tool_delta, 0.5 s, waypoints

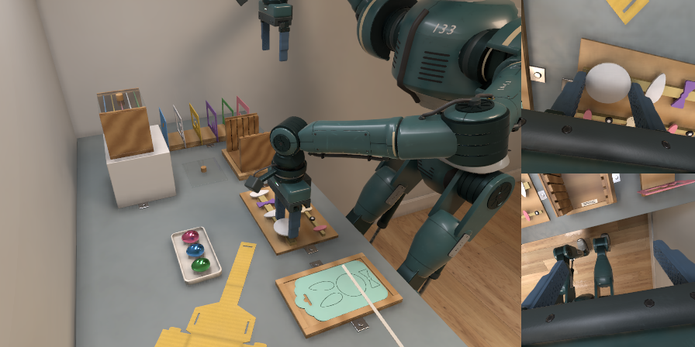R 34 271 1053, 0 100 0, -36 0 93, 110. L 51 532 644, -1 100 0, -37 0 93, 56. Base. Camera 575, -1 53 85, 100 1 0

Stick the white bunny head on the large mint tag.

R500500500 L464381486500500500496
